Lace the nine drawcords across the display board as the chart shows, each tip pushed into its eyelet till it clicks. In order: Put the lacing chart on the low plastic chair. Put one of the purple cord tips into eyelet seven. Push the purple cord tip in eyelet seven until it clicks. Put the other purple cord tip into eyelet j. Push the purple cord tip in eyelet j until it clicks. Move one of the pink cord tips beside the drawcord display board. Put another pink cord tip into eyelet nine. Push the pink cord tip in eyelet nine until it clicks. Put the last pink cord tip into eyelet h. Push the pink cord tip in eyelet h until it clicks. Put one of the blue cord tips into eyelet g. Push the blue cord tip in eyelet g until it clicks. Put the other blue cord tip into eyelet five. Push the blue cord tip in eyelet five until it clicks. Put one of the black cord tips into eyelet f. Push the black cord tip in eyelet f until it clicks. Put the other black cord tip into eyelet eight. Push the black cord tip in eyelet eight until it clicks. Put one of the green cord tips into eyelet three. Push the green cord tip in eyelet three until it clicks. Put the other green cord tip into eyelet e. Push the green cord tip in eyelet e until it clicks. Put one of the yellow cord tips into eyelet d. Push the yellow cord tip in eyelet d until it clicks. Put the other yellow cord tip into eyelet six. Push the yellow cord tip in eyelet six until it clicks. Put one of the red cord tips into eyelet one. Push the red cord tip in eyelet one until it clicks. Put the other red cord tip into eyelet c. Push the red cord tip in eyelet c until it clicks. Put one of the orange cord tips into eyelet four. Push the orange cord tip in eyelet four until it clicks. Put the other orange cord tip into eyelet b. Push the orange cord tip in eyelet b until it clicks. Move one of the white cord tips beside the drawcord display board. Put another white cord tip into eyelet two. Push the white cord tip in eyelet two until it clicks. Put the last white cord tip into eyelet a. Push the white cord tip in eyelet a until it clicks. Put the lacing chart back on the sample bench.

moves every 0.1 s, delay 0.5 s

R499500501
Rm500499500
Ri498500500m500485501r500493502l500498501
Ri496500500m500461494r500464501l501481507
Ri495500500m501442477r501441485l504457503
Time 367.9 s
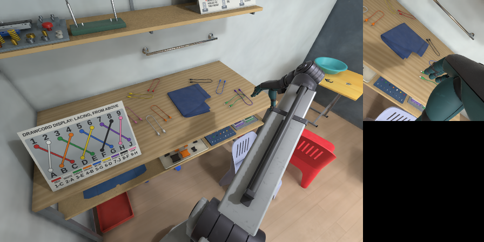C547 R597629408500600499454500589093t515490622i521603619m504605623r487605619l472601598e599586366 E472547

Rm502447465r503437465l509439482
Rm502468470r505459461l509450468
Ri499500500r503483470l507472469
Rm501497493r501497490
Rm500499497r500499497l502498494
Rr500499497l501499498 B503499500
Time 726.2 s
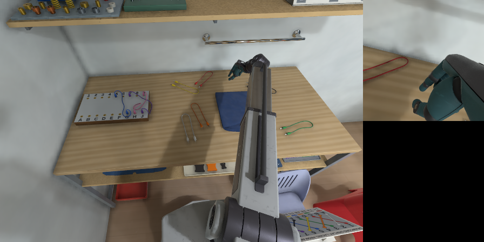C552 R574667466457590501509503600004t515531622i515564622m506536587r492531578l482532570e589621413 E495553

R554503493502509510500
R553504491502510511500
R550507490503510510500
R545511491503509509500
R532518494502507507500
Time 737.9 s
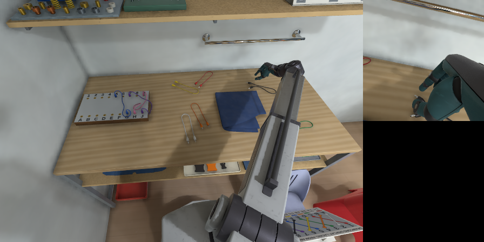C552 R612662461459590515510489599004t515531622i516564622m506536586r491531578l482533569e621620404 E495553

R496503502498492486500
R495503503498491486500
R495503502499491486500
R495504502500491485500
R495504502500491485500
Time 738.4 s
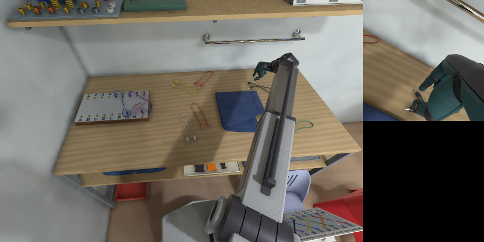C552 R610664462483598504492495600004t515531622i516564622m506536586r491532578l482532570e613616410 E495553

R495504501500491486500
R495504501501491486500
R495504501502491487500
R496503501502492488500
R497503500501493490500
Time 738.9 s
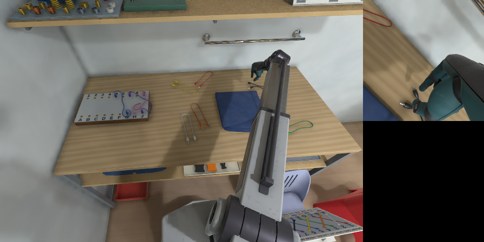C552 R609666463510599502474501597004t515531622i516564622m506536586r491532579l482532570e605615413 E495553

R497503500501495493500
R498502501501496495500
R499501501501498497500
hold
hold
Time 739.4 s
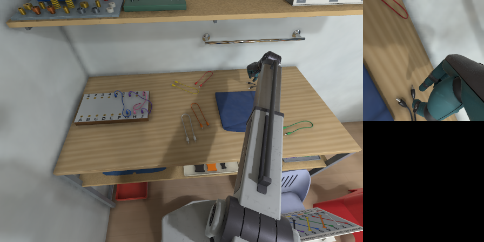C552 R607668463532594508460506591004t515531622i516564622m506536586r491532579l482532570e597617412 E495553

R504508501
R508517503
R511525504
R513530504
R512529504
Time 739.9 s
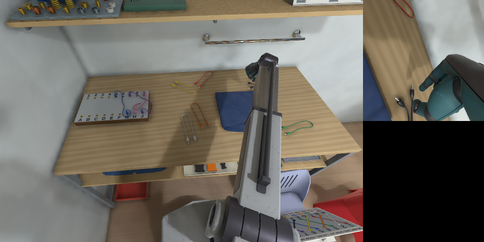C552 R607669463536593511457507590004t515531622i516564622m506536586r491532579l482532570e595618411 E495553

R509523503500500499500
R505515501
R503508501
R501504501
hold
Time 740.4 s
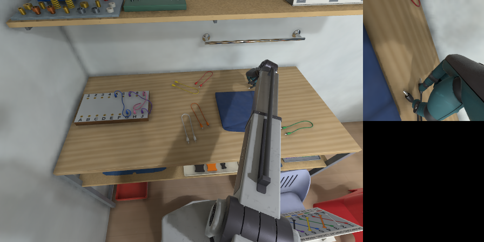C552 R613682465536593510457507590004t515531622i516564622m506536586r491532579l482532570e601629413 E495553

hold
hold
hold
R500501500
R500502500
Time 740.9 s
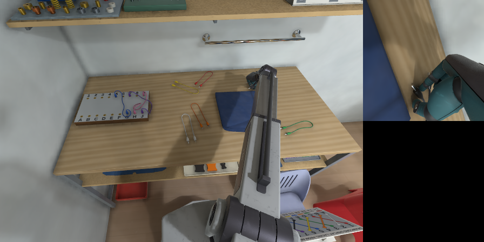C552 R614687465537592510457507590004t515531622i516564622m506536586r491532579l482532570e602633414 E495553

R500502500
R500503500
hold
Rt500504500i500497500
R500502500t500506500i501495499
hold
Rt500505500
Rt500504500i500501500
Rt500501499i499505501
Rt501505497i500501500m500499498r501499497l501500499
R500503501t501506497i500497499m500498496r501499496l501499496
